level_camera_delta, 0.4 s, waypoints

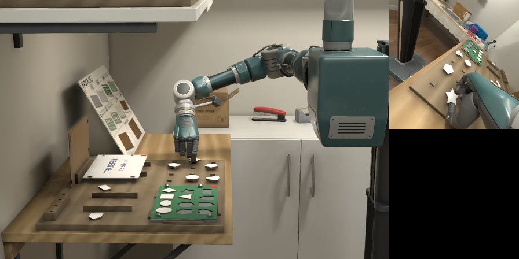R -12 548 1927, 0 100 0, 9 0 -100, 16, tips 17 25 106, 17 68 108, 6 43 74, -10 40 66, -22 39 60. Base. Camera 571, 0 23 97, 100 1 0

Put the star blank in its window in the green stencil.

R500500500500500500492t500505500i500494500m500500499r500500500l500500500 B500500500
